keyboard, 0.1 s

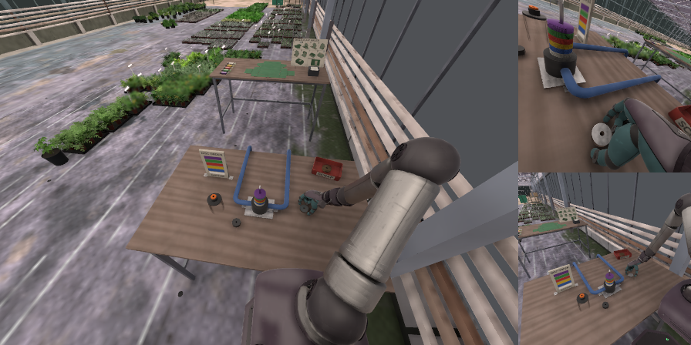R 227 762 437, -23 96 -14, -51 0 86, 34, tips 15 13 124, 15 80 125, 6 44 74, -10 40 66, -21 39 60. Base. Camera 777, 0 75 66, 100 0 0

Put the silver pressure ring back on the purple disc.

> x1 thumb 0 4 0 index 0 -3 0
